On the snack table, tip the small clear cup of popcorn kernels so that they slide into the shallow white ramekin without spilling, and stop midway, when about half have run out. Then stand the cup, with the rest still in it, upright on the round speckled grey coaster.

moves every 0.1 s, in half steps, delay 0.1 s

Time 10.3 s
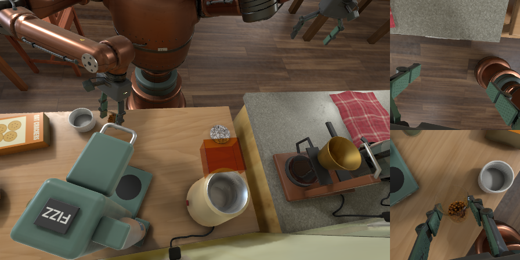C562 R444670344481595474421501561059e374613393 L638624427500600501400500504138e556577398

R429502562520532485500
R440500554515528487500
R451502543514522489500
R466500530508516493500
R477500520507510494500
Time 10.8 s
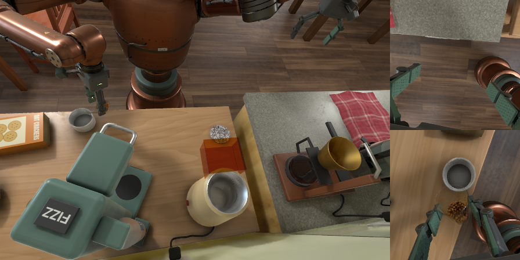C562 R431671356487598488435500576059e361615399 L638624427500600501400500504138e556577398

R489498510504506497500
hold
R499500502
hold
hold
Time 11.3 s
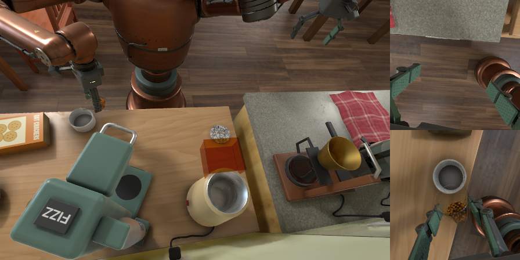C562 R428671358489599492439500579059e358616402 L638624427500600501400500504138e556577398

hold
hold
R501502498505504494500
R502504496509508485500
R502508492515512478500
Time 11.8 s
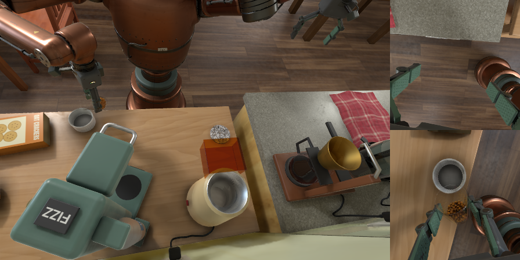C562 R428671358492600495441500580059e357617402 L638624427500600501400500504138e556577398

R500508491516514474500
R499508488518516471500
R499508488519516469500
R499508488518516466500
R496508489518516466500
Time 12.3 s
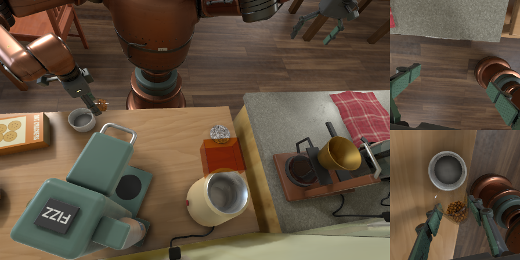C562 R428673356515598509451500587059e352624404 L638624427500600501400500504138e556577398

R496504489516518466500
R494504489518518466500
R494504489517516464500
R492504488514516465500
R492502489512516466500
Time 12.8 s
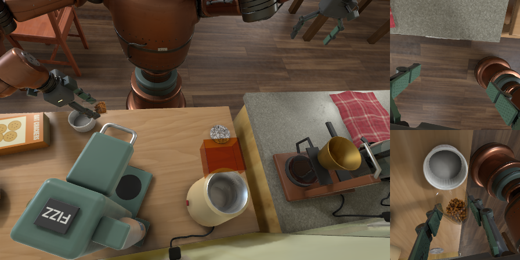C562 R427674353543589517463500593059e347633409 L638624427500600501400500504138e556577398

R491498491511514467500
R492496494511510472500
R491494496510504474500
R492494498508500477500
R494494499505500480500
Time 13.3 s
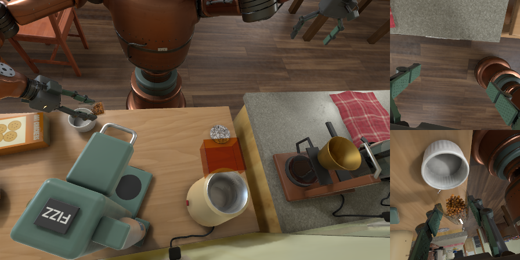C562 R425674351563575521469500595059e343641413 L638624427500600501400500504138e556577398

R494496499505500485500
R495496497504500486500
R496498498503500488500
R498498499502500490500
hold
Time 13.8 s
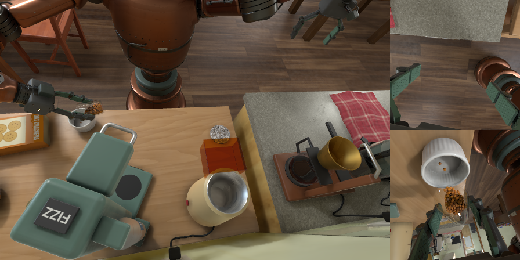C562 R424673351571567523469501595059e343645414 L638624427500600501400500504138e556577398

R499498502
hold
hold
hold
hold
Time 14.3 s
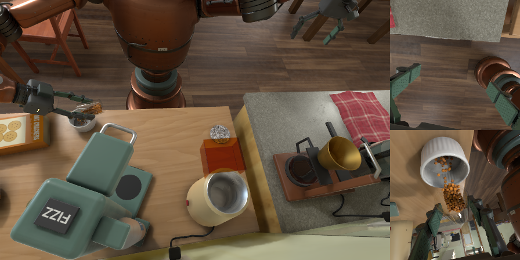C562 R424673351571566523469500595059e342645415 L638624427500600501400500504138e556577398

hold
hold
hold
hold
hold
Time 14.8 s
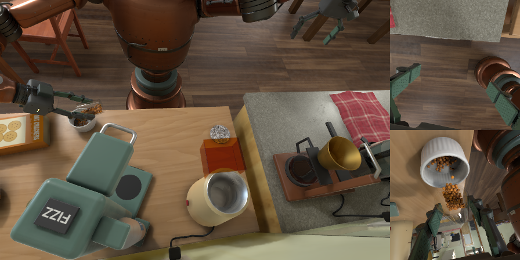C562 R424673351571566523469500595059e342645415 L638624427500600501400500504138e556577398

hold
hold
hold
hold
hold
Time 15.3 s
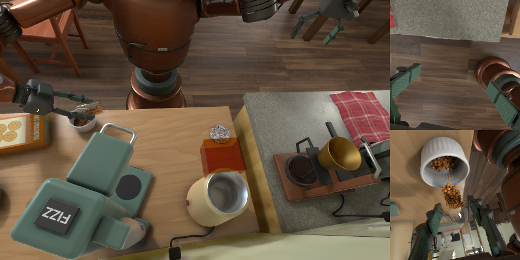C562 R424673351571566523469500595059e342645415 L638624427500600501400500504138e556577398

hold
hold
R505502503496500514500
R509504504492500527500
R515504507489500539500
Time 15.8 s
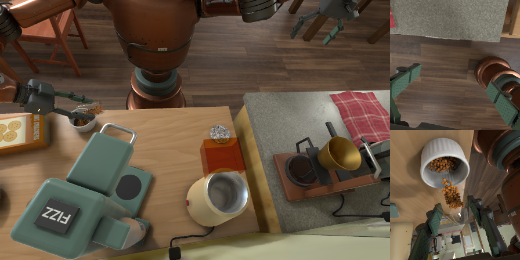C562 R424674351568570522469500595059e343644414 L638624427500600501400500504138e556577398

R515504507487500542500
R514504504487500542500
R512500503485500542500
R512496503486500540500
R511492505488500541500
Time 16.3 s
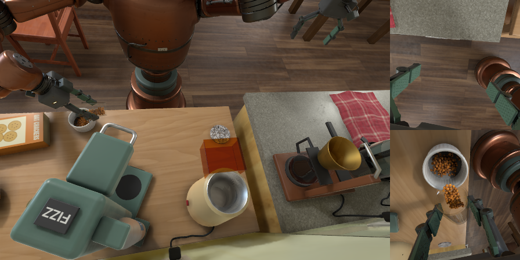C562 R428674352539591513469500595059e347632409 L638624427500600501400500504138e556577398

R511490505488498541500
R516486503486494540500
R532480502487484533500
R551472499489474528500
R564476499489468524500e575460453
